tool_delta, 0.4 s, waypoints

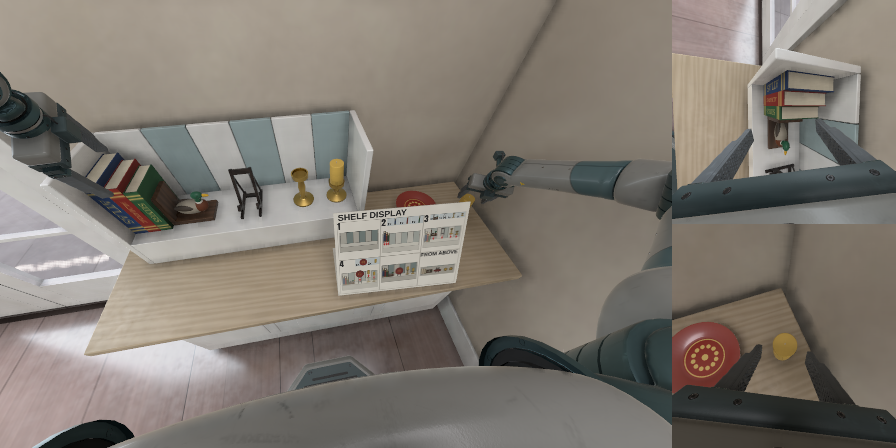R 545 647 631, 17 87 46, 94 0 -34, 78. L -559 345 427, -23 90 37, -30 -43 85, 112. Base. Camera 1524, 0 79 61, 100 0 0

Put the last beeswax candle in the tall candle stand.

R500500566500500501500 L500500500 B500500500
